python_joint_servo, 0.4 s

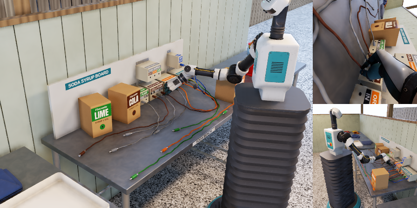R joints 19 33 69 63 -47 -97, 567 -459 60, 56 -34 -76, 52 86 0, 0, tips 16 37 125, 17 54 126, 6 45 63, -10 42 56, -22 41 51. Torso joints 432. Base. Camera 319 1708 1053, 13 -89 -44, -99 -15 1
arm.servo_j([0.333, 0.573, 1.205, 1.095, -0.818, -1.693])
arm.gripper.move(0.000)
arm.move_thumb(0.016, 0.037, 0.125)
arm.move_index(0.017, 0.054, 0.126)
arm.move_middle(0.006, 0.045, 0.063)
arm.move_ring(-0.010, 0.042, 0.056)
arm.move_little(-0.022, 0.041, 0.051)
torso.move(0.432)
base.move(0.000, 0.000, 0.000)

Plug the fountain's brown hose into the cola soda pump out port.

arm.servo_j([0.362, 0.569, 1.176, 1.096, -0.820, -1.711])
arm.move_thumb(0.016, 0.054, 0.119)
arm.move_index(0.019, 0.037, 0.120)
arm.move_little(-0.021, 0.041, 0.051)
